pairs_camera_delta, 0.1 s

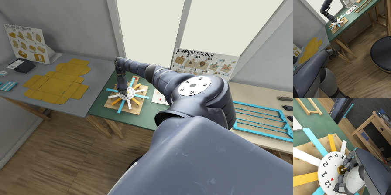R -153 -35 821, -1 57 82, 12 81 -57, 18, tips 17 24 106, 17 69 108, 6 43 74, -10 41 66, -22 39 59. L -424 478 236, 0 57 82, -27 79 -55, 96, tips 15 29 113, 21 -122 113, 4 -123 115, -12 -123 111, -29 -118 91. Base. Head -54 55. Camera 699, 0 -57 -82

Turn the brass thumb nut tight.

R: position x=+1 y=+0 z=-1 rotation rx=+0.3 ry=-7.8 rz=-12.9 grip=+1 thumb thumb_x=+0 thumb_y=+0 thumb_z=+0 index index_x=+0 index_y=+0 index_z=+0 middle middle_x=+0 middle_y=+0 middle_z=+0 ring ring_x=+0 ring_y=+1 ring_z=-1 little little_x=+0 little_y=+0 little_z=+0 | L: position x=+0 y=+0 z=+0 thumb thumb_x=+0 thumb_y=+0 thumb_z=+0 index index_x=+0 index_y=-1 index_z=-1 middle middle_x=+0 middle_y=+0 middle_z=+0 ring ring_x=+0 ring_y=+0 ring_z=+0 little little_x=+0 little_y=-2 little_z=-1 | base forward=+0 left=+0 turn_left=+0.0 | head pan=+0.1 tilt=+0.0
